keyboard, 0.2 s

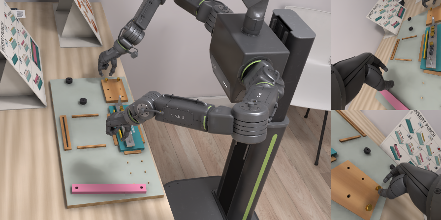R -85 1135 1616, 0 100 0, -97 0 -26, 11, tips 13 23 105, 13 56 105, 5 37 62, -8 34 55, -18 33 50. L -12 1035 1145, -1 100 0, 91 1 -42, 18, tips 12 -18 104, 13 -60 106, 6 -37 62, -9 -34 55, -18 -33 50. Base. Camera 1208, 8 62 78, 99 -14 0

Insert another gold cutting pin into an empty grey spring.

R> f13 s1 x1
